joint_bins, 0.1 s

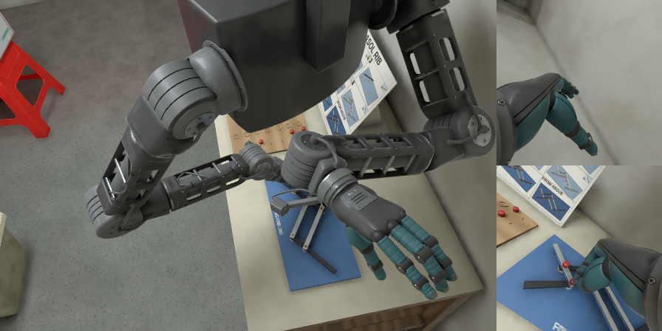R joints -17 43 -79 124 -21 -42 20, 20 -5 51, 0 2 -100, 33 94 2, 0, tips 15 41 124, 18 50 125, 7 45 63, -10 43 56. L joints 53 -6 -80 111 -43 -104 65, 446 -154 504, 84 0 -55, -55 0 -84, 96, tips 15 12 123, 21 -106 124, 4 -106 125, -13 -107 122. Torso joints 535. Base. Camera 507 -376 1048, -52 25 -82, 56 82 -11

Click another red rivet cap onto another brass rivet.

128 128 128 130 128 125 127 0 128 130 127 128 127 127 128 128 128 128 128 128 128 128 128 128 128 128 128 255 128 128 128 128 128 128 128 128 128 128 128 128 128 128 128 128
